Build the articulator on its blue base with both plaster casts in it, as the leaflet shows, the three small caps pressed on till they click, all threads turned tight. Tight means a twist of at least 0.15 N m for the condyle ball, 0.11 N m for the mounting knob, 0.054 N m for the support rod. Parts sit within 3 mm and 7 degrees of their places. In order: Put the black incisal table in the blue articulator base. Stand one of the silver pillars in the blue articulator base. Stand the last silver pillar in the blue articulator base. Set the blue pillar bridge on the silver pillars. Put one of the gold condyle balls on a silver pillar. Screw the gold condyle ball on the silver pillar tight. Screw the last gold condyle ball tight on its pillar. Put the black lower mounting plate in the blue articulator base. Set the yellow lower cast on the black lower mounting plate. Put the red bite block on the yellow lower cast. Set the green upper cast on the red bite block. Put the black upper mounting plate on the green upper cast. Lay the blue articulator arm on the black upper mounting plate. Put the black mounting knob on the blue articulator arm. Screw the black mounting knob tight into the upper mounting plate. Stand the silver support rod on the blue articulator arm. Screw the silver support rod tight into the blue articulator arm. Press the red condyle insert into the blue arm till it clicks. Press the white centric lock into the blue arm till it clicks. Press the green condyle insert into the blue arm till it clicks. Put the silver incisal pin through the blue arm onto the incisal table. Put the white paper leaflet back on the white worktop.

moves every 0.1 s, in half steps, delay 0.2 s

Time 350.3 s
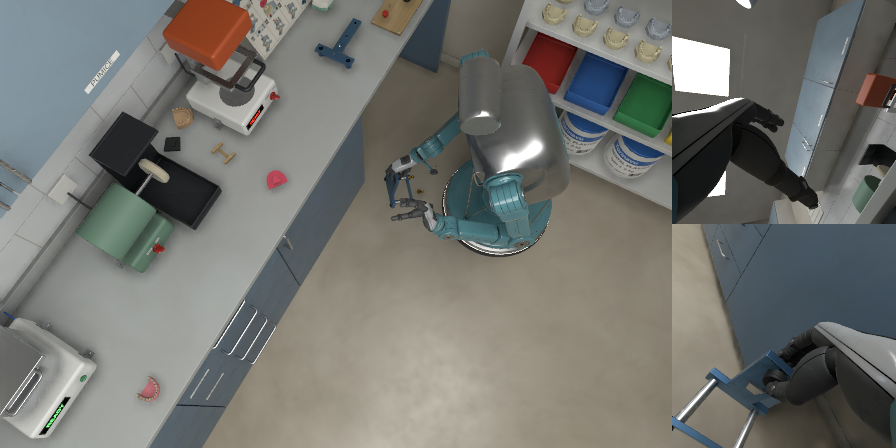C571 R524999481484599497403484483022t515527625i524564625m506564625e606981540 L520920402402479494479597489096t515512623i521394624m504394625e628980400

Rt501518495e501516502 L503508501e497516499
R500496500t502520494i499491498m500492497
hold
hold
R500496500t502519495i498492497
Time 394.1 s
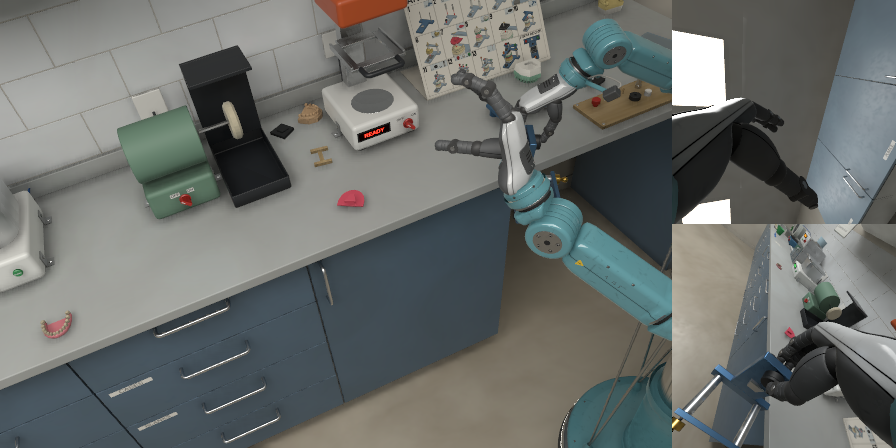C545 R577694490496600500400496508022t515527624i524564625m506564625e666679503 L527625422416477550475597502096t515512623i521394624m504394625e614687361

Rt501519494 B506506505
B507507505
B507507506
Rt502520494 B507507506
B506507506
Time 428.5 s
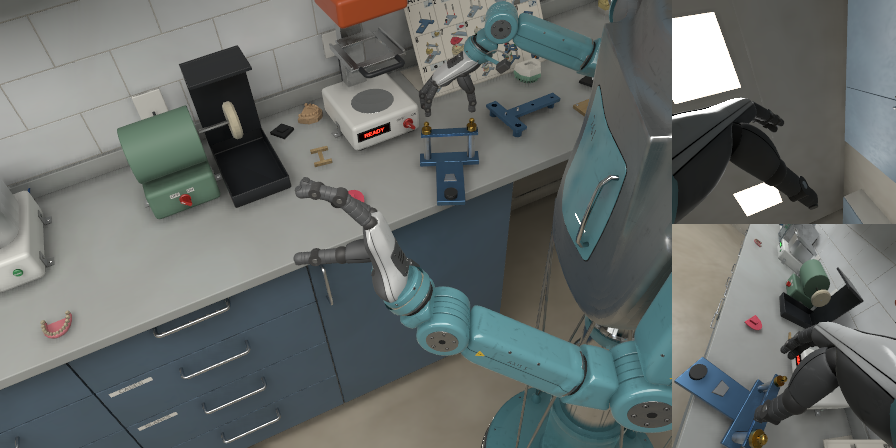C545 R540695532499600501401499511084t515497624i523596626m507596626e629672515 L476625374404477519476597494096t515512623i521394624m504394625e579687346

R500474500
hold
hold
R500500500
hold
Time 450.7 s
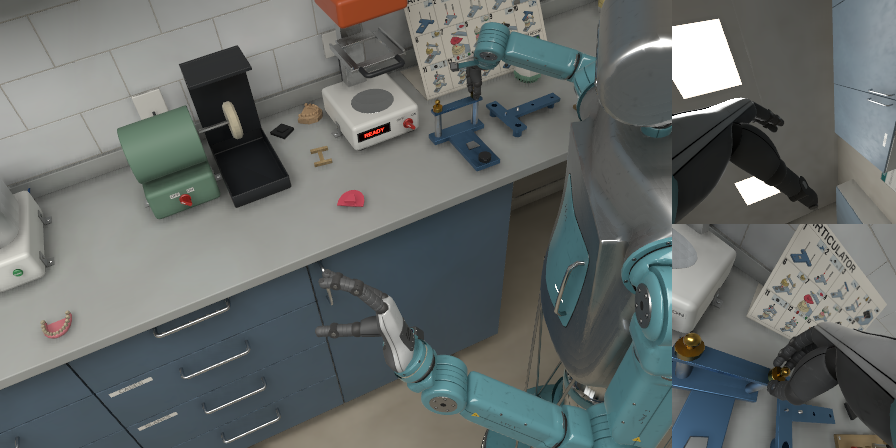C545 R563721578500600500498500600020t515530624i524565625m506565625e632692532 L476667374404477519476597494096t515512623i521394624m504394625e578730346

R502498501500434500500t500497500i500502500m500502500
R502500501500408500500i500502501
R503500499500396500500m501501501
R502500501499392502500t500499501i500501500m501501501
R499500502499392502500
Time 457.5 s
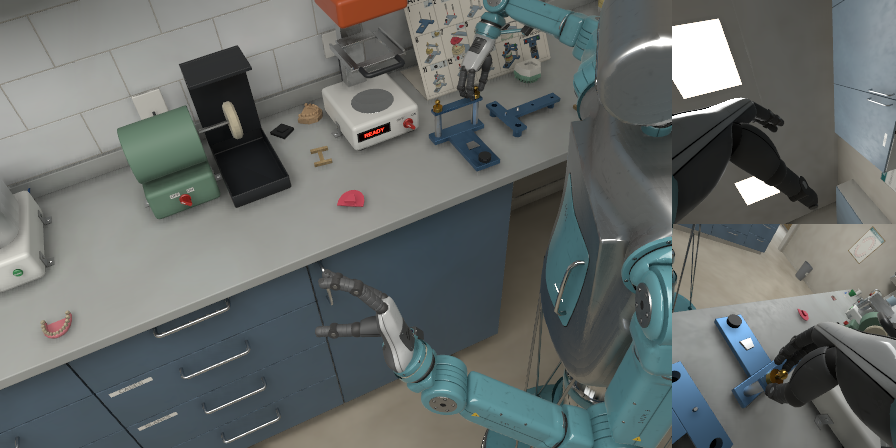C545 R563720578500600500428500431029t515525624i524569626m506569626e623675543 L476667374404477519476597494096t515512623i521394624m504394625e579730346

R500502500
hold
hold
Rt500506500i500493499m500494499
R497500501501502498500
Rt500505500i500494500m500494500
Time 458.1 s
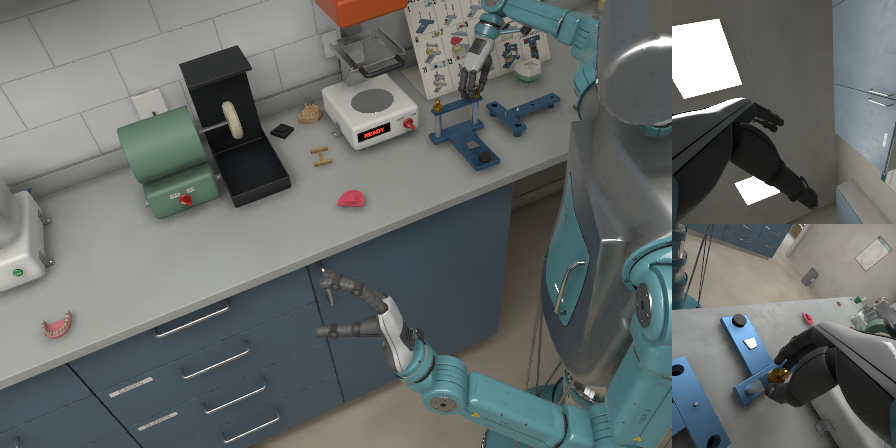C545 R564721578500600500429500429027t515526624i524568626m506568626e622674544 L476667374404477519476597494096t515512623i521394624m504394625e579730346

Rt500501500i499500500m501500500
R500500500500502500500t500505498i499500499m500499499
R500502500500506500500t500509497i499498499m500498498
R498502499500512500500
R498500499500522500500t500509498i500497499m500497499
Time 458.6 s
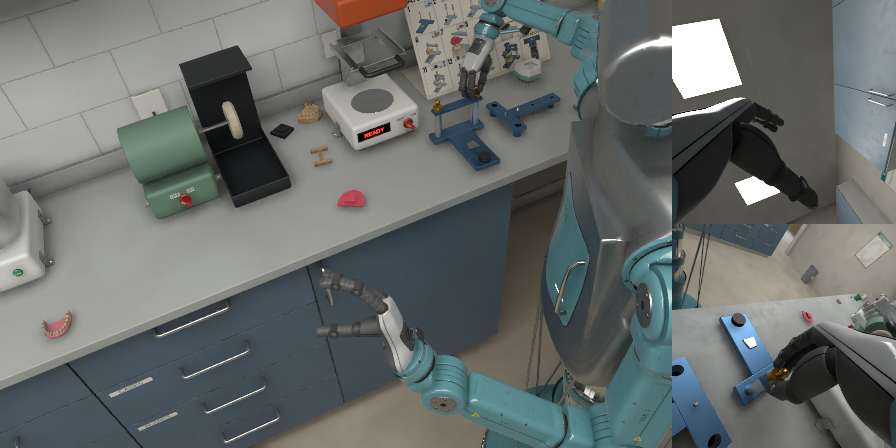C545 R564721578501600500427500431019t516530624i523563625m506563625e622674543 L476667374404477519476597494096t515512623i521394624m504394625e579730346

R499500497500552500500i500497499e547524476
R499500497502584501500
R501500498502600501500t502510498
R500500500500602500500
R500500500499602502500m500497499
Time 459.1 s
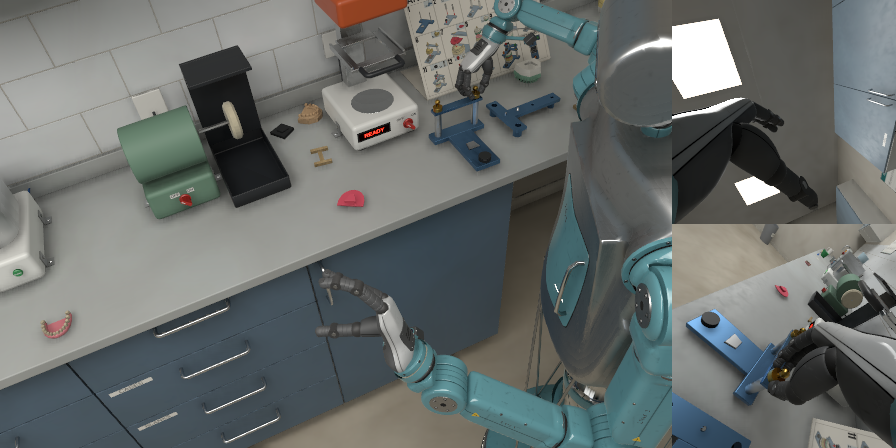C545 R564721578501600501402501481017t514530624i524562624m507563624e635682536 L476667374404477519476597494096t515512623i521394624m504394625e578730346

R501500498501602503500
R499500497502602501500e515534469
R499500497502602501500
R498500499502604501500
R498500499500604500500t503508498i499496499m499495498
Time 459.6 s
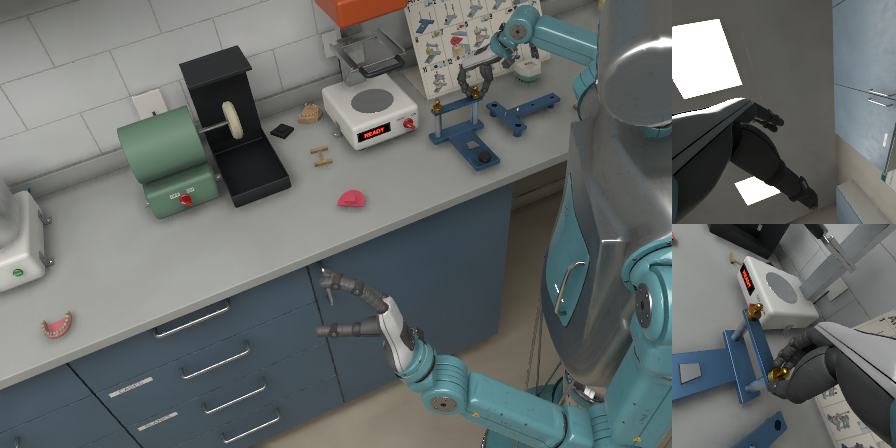C545 R564721578501600500427501568017t514531624i524563625m507564625e643689527 L476667374404477519476597494096t515512623i521394624m504394625e579730346

R498500499500602500500e455500531
R498500499502596501500
R500498500503562499500
R500498500
hold
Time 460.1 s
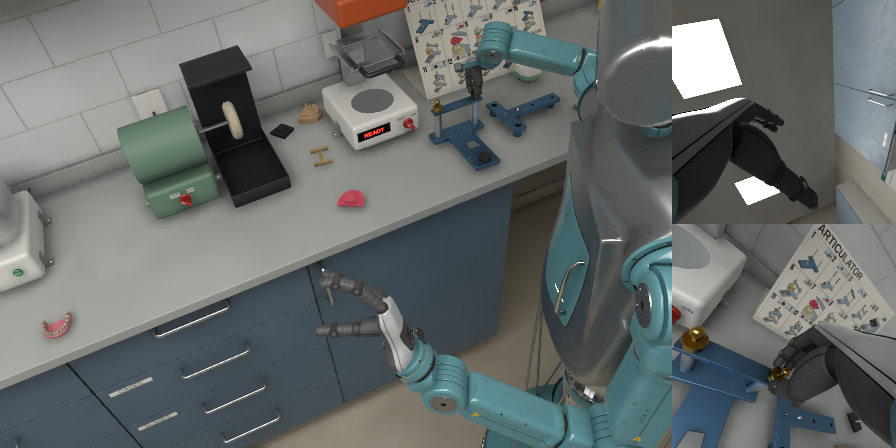C545 R563721578500600500501500600017t515531624i524563625m506564625e632690533 L476667374404478519476597494096t515512623i521394624m504394625e579730346

R500500500500500500500
Rt502506498i499496499m500497499
Rt501502500i500499500m500499500
R500500500500498500500t500499500i500501500m500501500
R500498500500494500500t500499500i500501500m500502500e506494500
R501496498500488500500t500498500i500502500m500502500e511494498
R500494500500476500500t500498500i500503500m500503500
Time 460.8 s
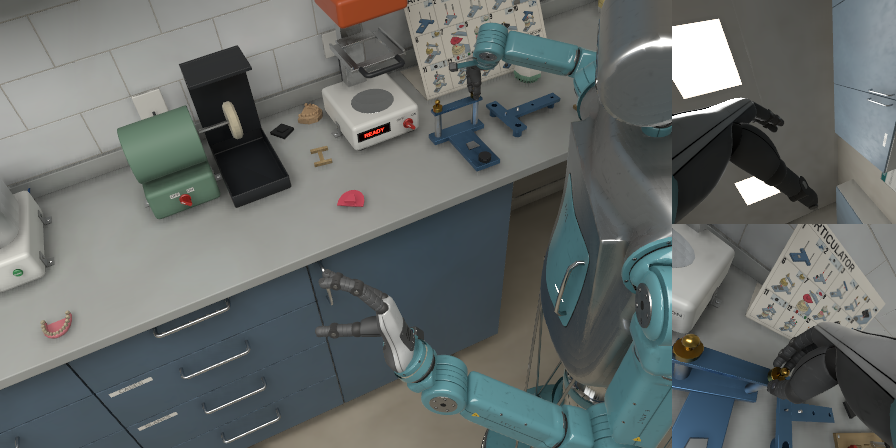C545 R563721578500600500501500600020t515530624i524564625m506565625e632690533 L476667374404477519476597494096t515512623i521394624m504394625e579730346

R500494500500462500500t500497500i500503500m500503500
R500498500500434500500t500497500m500502500
R501500498498408499500t500497500
R502500501498396499500i500501500
R501500503499394502500i500501500
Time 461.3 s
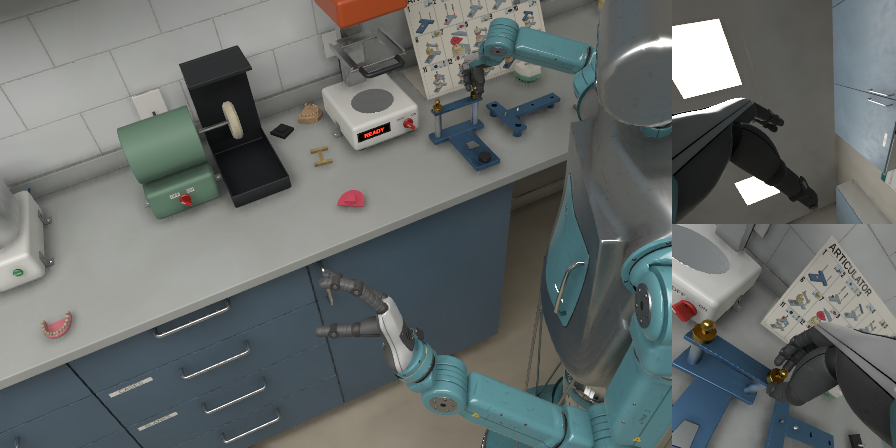C545 R563720577501600500461500592027t515526624i524568625m506569625e640690529 L476667374404477519476597494096t515512623i521394624m504394625e578730346

R501500503499392502500m501501500
R502500501499392502500
R499498502499394502500
R499500502500392500500
R498500499500392500500
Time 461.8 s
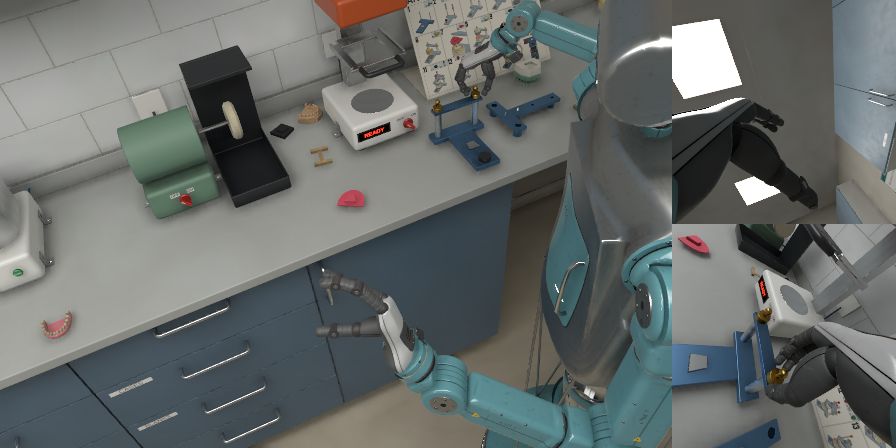C545 R564720578501600500402501517029t515525624i524569625m507569625e640684532 L476667374404477519476597494096t515512623i521394624m504394625e578730346

R498500499500398500500
R499500502500422500500
R499500502500450500500
R500504500500472500500
R500504500500486500500e488484509
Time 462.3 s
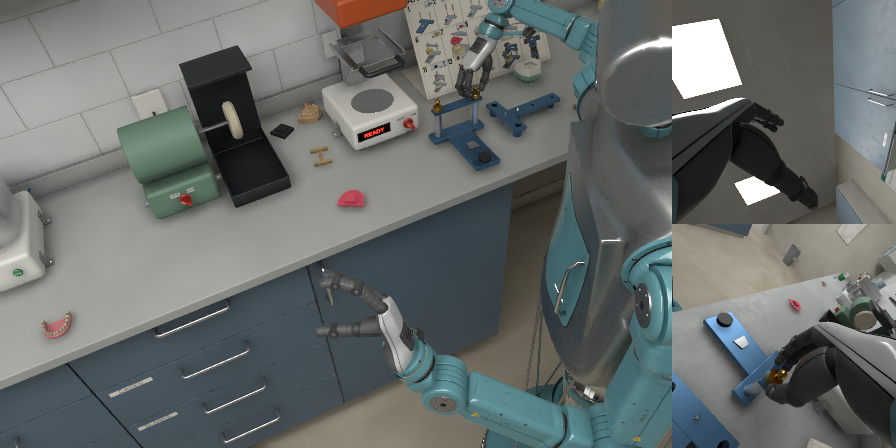C545 R563720578500600500422500437029t515525624i524569625m507569625e624675543 L476667374404478519476597494096t515512623i521394624m504394625e578730346

R500504500501494498500
hold
hold
hold
R502500501t500505500i500496500m500496500
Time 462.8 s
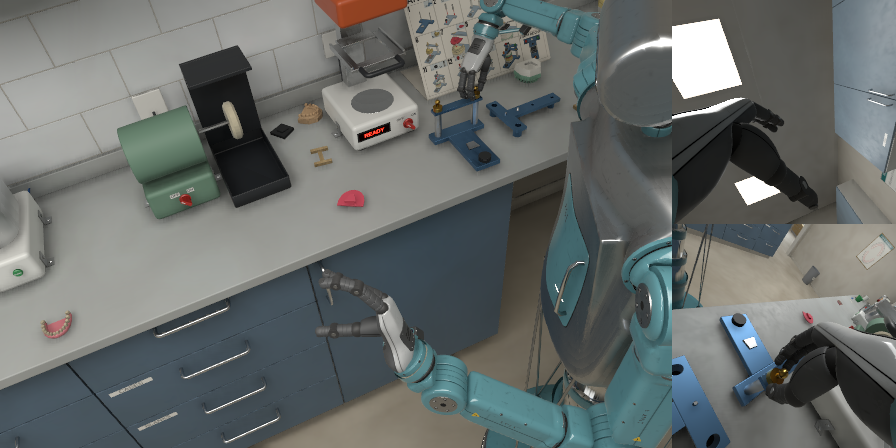C545 R563721578501600500429501429029t515525624i524569625m507569625e622673544 L476667374404477519476597494096t515512623i521394624m504394625e579730346

R502502501499500502500
R503502499499502502500t500505500i500496500m500496500
Rt500499500i500496500m500496500
R500500500500502500500i500496500m500496500
R500500500500504500500t501502500i500501500m499500500
R500500500500512500500t501507499i500500499m500499499
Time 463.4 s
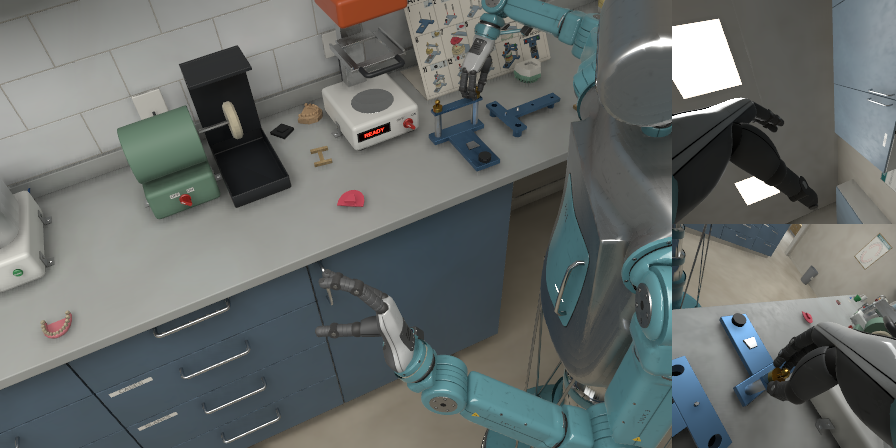C545 R564721578500600500429500430020t515528624i524563625m507564625e623674543 L476667374404477519476597494096t515512623i521394624m504394625e579730346

R500500500500522500500t501511497i499498499m500497498
R500502500500552500500t501511497
R500500500500584500500i499496499m500496498
R501500498500600500500m499496499e572536451
R501500498500602500500i500496499
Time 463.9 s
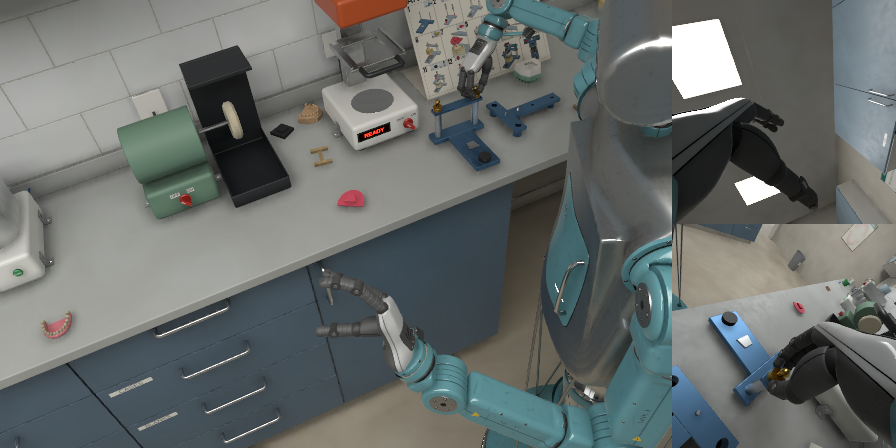C545 R564721578500600500411500454018t515531624i523563625m507564624e632680538 L476667374404477519476597494096t515512623i521394624m504394625e579730346

R500500500499602502500
R500500500499600502500e531534460
R501500498499600502500
R498500499500602500500e497530484
R498500499500604500500
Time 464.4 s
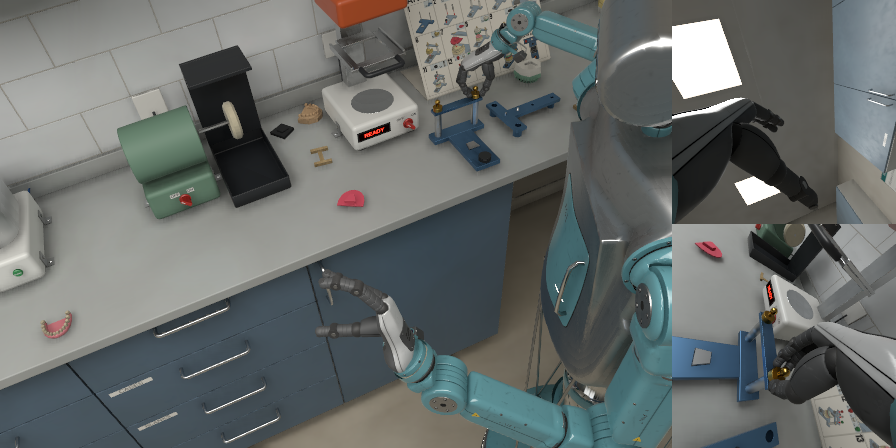C545 R564721578500600500411500545017t514532624i524563625m506564625e644688527 L476667374404477519476597494096t515512623i521394624m504394625e579730346

R500500500500604500500
R500500500500602500500e457496534
R500500500500596500500
R500498500500560500500
R502498501501522498500e485490514
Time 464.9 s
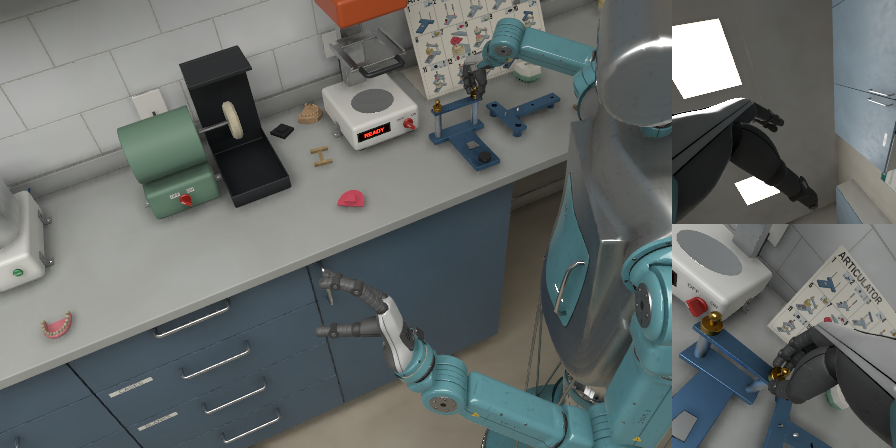C545 R563721578499600500484500599017t514532624i524563625m506564625e634690532 L476667374404478519476597494096t515512623i521394624m504394625e578730346

hold
hold
hold
R500500500t501506499i499496499m500497499
R500500500498498499500t500502500i500499500m500499500
R500498500498492499500t500499500i500501500m500501500
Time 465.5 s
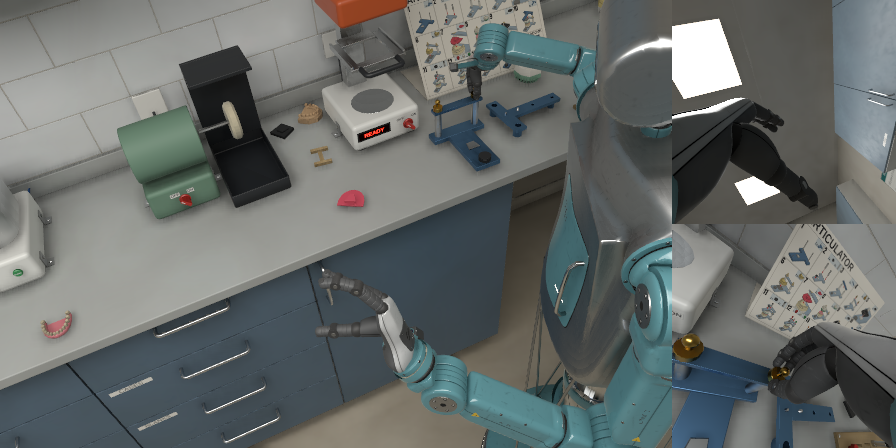C545 R564721578500600501503499600017t515531624i524563625m506563625e632689534 L476667374404478519476597494096t515512623i521394624m504394625e578730346

R500496500500486500500i500501500m500502500
R501494498499478502500t500499500i500502500m500502500
R501494498499464502500t500498500i500503500m500503500
R500498500500434500500t500497500i500503500m500503500
R500500500500406500500t500497500e548492472
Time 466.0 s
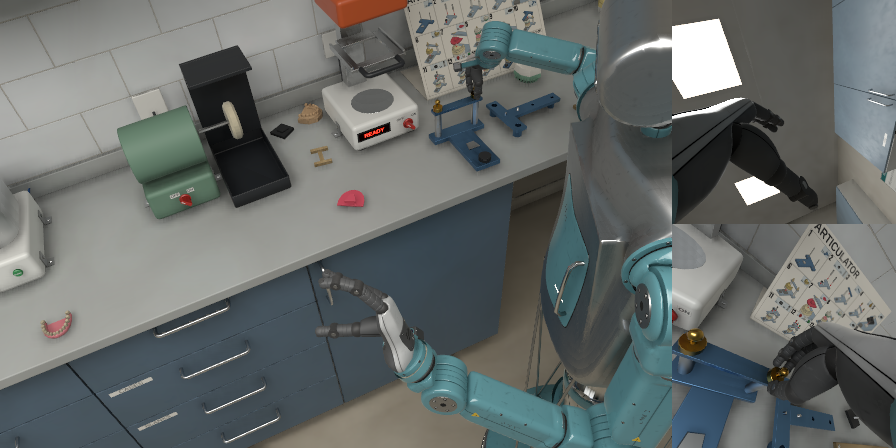C545 R564720578500600500489500599021t515530624i524565625m506566625e636690532 L476667374404477519476597494096t515512623i521394624m504394625e578730346

R502500501500396500500t500497500i500502500
R502500501499394502500
R501500503499392502500m501501500
R499498502499392502500i499501500
R499498502501392503500
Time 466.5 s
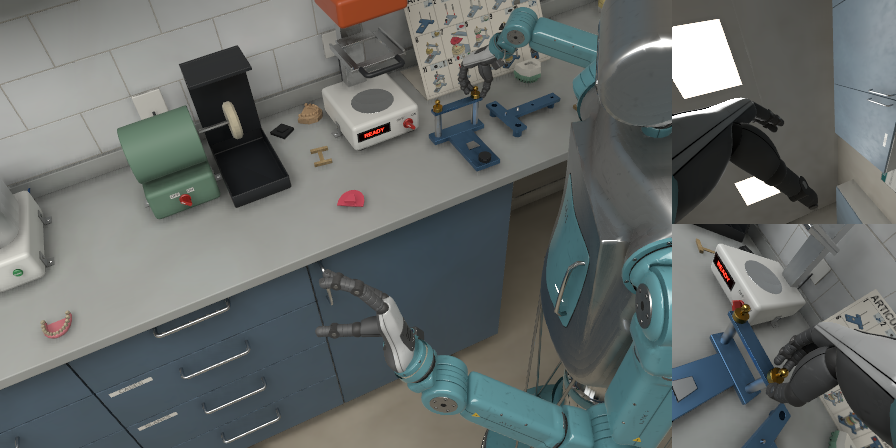C545 R564720577501600499416501554028t515526624i524569625m506568625e644686529 L476667374404477519476597494096t515512623i521394624m504394625e578730346

R499500502501392503500t501499500
R498500499500392500500
R498498499500398500500
R499500502500422500500
R499502502500450500500
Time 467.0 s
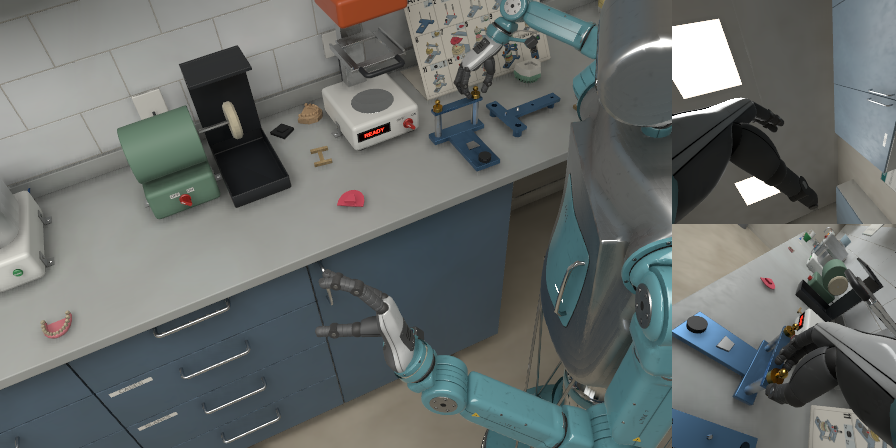C545 R564720578500600500409500459030t515525624i523569625m507569625e629678540 L476667374404477519476597494096t515512623i521394624m504394625e578730346

R500504500500472500500
R500504500500486500500
R502504501501494498500
hold
hold
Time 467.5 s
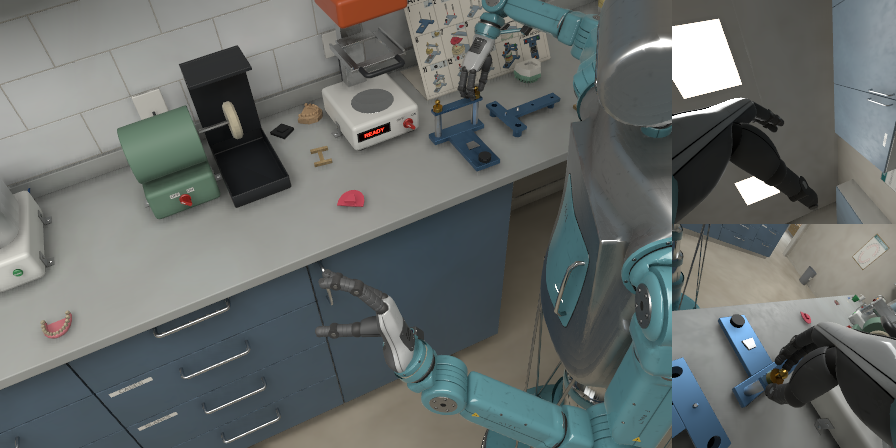C545 R564721578499600499429499429030t515525624i523569625m507569625e622674544 L476667374404477519476597494096t515512623i521394624m504394625e578730346

hold
R498502499t500505500i500496500m500495500
R498502499502502501500
Ri500496500m500495500
R501502498t500499500i500496500m500495500
R501502498500502500500i500496500
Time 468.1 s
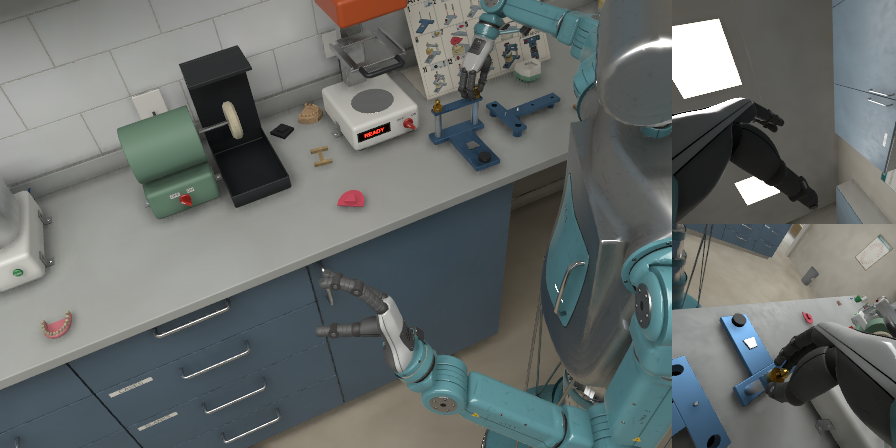C545 R563721578500600500429500430022t515528624i523566625m507565625e622674544 L476667374404477519476597494096t515512623i521394624m504394625e578730346

R500500500500506500500t500501500i500501500m500500499
R500500500500512500500t500506499i500500499m500499499
R500500500500522500500e520506492
R500502500500552500500i500499500
R501500498500584500500
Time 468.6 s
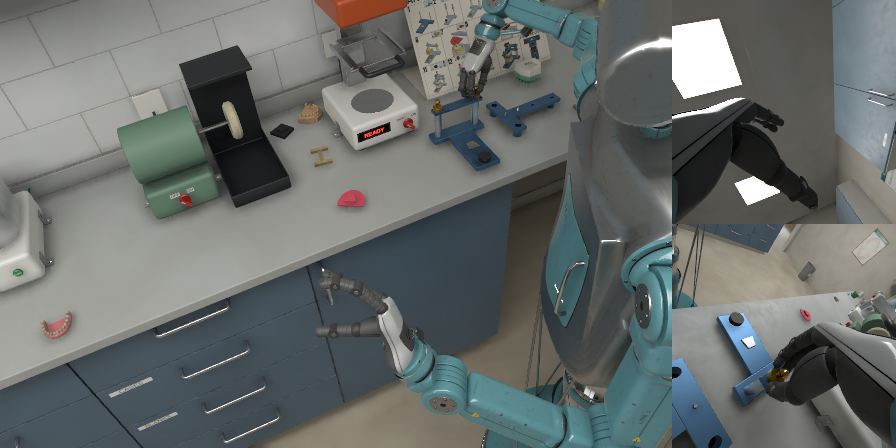C545 R563721578500600501424500435020t515528624i523563625m507563625e625676542 L476667374404477519476597494096t515512623i521394624m504394625e578730346

R501500498500598500500t502505499
R501500498499602502500t503506499i500499500m500498499e566526451
R499500497499602502500t503506499i500498500m499497499e554522453
R499500496501602503500t503507498i500497499m499496498e532538458
R499500497501602503500t503508498i499496499m500495498
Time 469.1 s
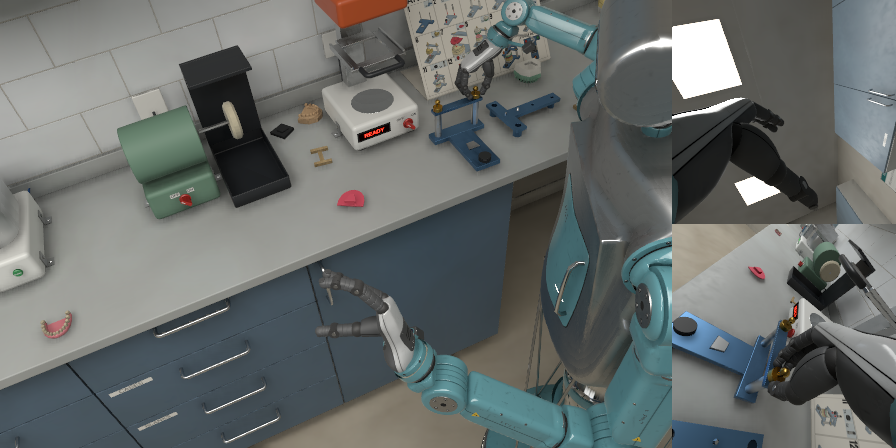C545 R564721578501600500400501509018t514530624i524564625m507563625e641684531 L476667374404477519476597494096t515512623i521394624m504394625e579730346

R499500497499602502500t503508498
R497498497500602500500
R497498497500602500500
R497498497502604501500
R497498497502596501500e444494538
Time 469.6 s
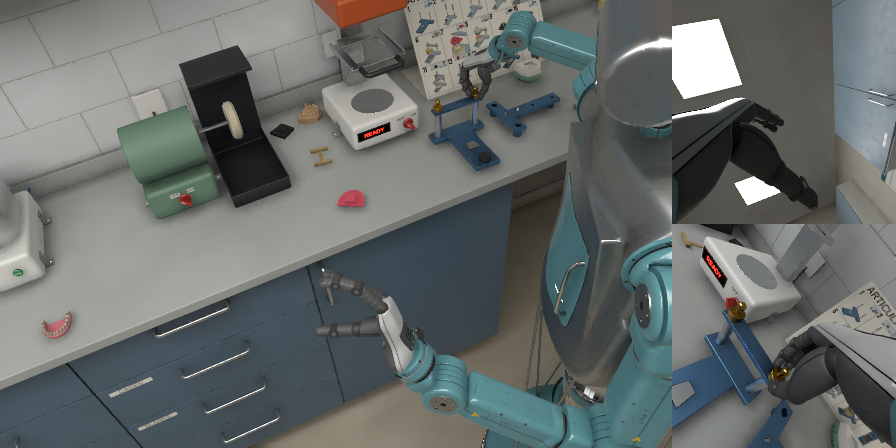C545 R564721578500600500449500586017t514531624i523564625m507563625e640690529 L476667374404477519476597494096t515512623i521394624m504394625e578730346

R498498499502560501500
R498498499501522498500
hold
R498498499500500500500
hold
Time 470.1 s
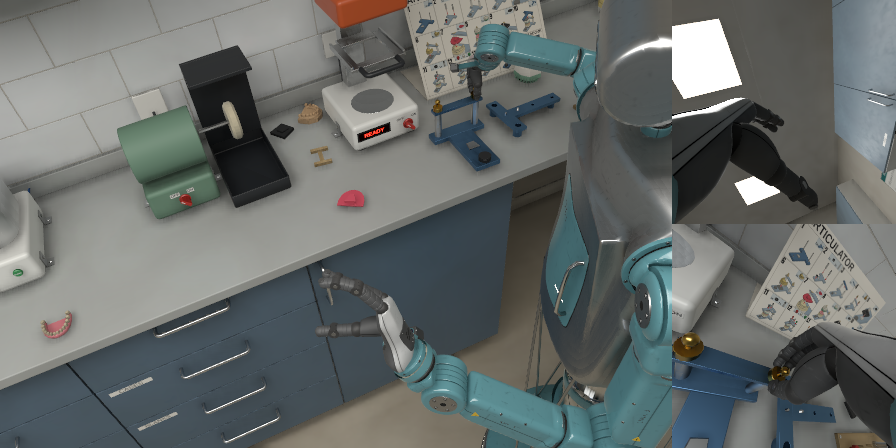C545 R564721578500600501503499600017t515531624i523564625m507563625e632690534 L476667374404477519476597494096t515512623i521394624m504394625e578730346

Rt502505499m500496499
Rt501502500i500499500m500499500
R498498499500498500500t500499500i500501500m500501500
R498496499500492500500t500499500i500501500m500501500
R498496499500486500500t500498500i500502500m500502500
R500494500500478500500t500498500i500503500m500502500
